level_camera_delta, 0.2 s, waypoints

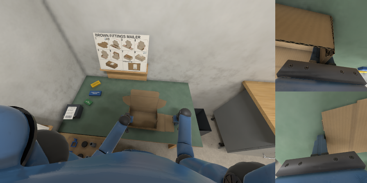R 331 903 291, 0 100 0, -99 0 13, 0. L -78 887 344, 6 88 47, -99 0 12, 13. Base. Head 8 55. Camera 915, 0 82 57, 100 0 0

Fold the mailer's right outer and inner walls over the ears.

R495503502500500500500 L500506500499500500494 B500500500 E500500
